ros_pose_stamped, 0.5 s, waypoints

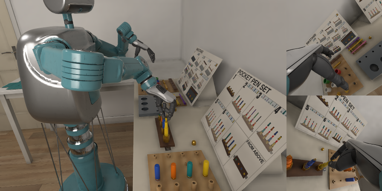R 473 -281 121, 0 0 -100, 87 -49 0, 0, tips 15 37 124, 16 56 126, 7 45 63. L 409 238 225, 0 0 -100, -100 0 0, 96, tips 15 12 123, 21 -106 124, 4 -106 125. Base. Camera 388 -909 492, 0 92 -40, 100 -3 -7
right_pose: {position: {x: 0.4733, y: -0.2814, z: 0.1207}, orientation: {x: 0.864, y: 0.503, z: -0.001, w: 0.002}}
right_gripper: {position: 0.0000}
right_thumb: {thumb_x: 0.0153, thumb_y: 0.0370, thumb_z: 0.1241}
right_index: {index_x: 0.0164, index_y: 0.0564, index_z: 0.1258}
right_middle: {middle_x: 0.0066, middle_y: 0.0447, middle_z: 0.0626}
left_pose: {position: {x: 0.4087, y: 0.2381, z: 0.2250}, orientation: {x: -0.707, y: 0.707, z: 0.000, w: 0.001}}
left_gripper: {position: 0.0960}
left_thumb: {thumb_x: 0.0152, thumb_y: 0.0120, thumb_z: 0.1231}
left_index: {index_x: 0.0212, index_y: -0.1057, index_z: 0.1242}
left_middle: {middle_x: 0.0041, middle_y: -0.1062, middle_z: 0.1253}
base: {forward: 0.0000, left: 0.0000, turn_left: 0.000}

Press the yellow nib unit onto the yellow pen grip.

right_pose: {position: {x: 0.4733, y: -0.2814, z: 0.1147}, orientation: {x: 0.863, y: 0.506, z: 0.001, w: 0.001}}
right_thumb: {thumb_x: 0.0162, thumb_y: 0.0484, thumb_z: 0.1207}
right_index: {index_x: 0.0180, index_y: 0.0456, index_z: 0.1221}
right_middle: {middle_x: 0.0066, middle_y: 0.0446, middle_z: 0.0624}
left_pose: {position: {x: 0.4096, y: 0.2386, z: 0.2250}, orientation: {x: -0.707, y: 0.707, z: 0.000, w: 0.001}}
base: {forward: 0.0003, left: 0.0005, turn_left: 0.000}
